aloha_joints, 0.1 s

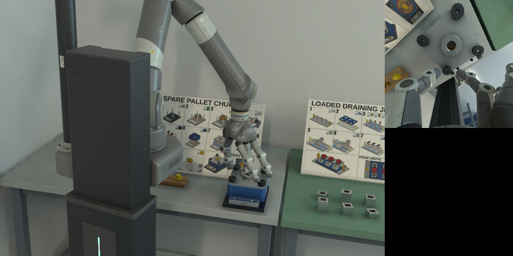R joints -24 31 -64 138 39 44 24, 349 -199 877, 0 0 -100, -43 -90 0, 35, tips 0 -30 176, 30 125 157, 0 28 178, -30 125 157. Torso joints 742. Base. Camera -1125 -732 1575, 85 41 -34, 44 -90 3
[-0.412, 0.550, -1.122, 2.416, 0.678, 0.768, 0.416, 0.23, 0.000, -0.030, 0.176, 0.030, 0.125, 0.157, 0.000, 0.028, 0.178, -0.030, 0.125, 0.157, 0.742, 0.000, 0.000, 0.000]

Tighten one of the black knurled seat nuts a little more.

[-0.417, 0.553, -1.113, 2.441, 0.703, 0.748, 0.421, 0.23, 0.000, -0.031, 0.176, 0.030, 0.125, 0.156, 0.000, 0.028, 0.179, -0.030, 0.125, 0.157, 0.742, 0.000, 0.000, 0.000]
